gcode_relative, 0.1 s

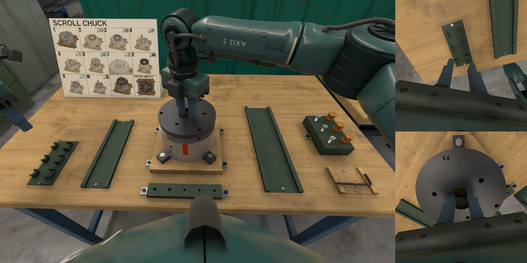R 480 43 1007, -1 -1 -100, -56 -83 1, 25. L 410 444 1027, 1 0 -100, -49 -87 -1, 29. Base. Head 2 47. Camera 110 3 1331, 68 2 -73, 3 -100 0

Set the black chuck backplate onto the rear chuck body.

T1 G91 G1 X-0.2 Y0.0 Z-3.9 A0.0 B0.0 C0.0 S55.1
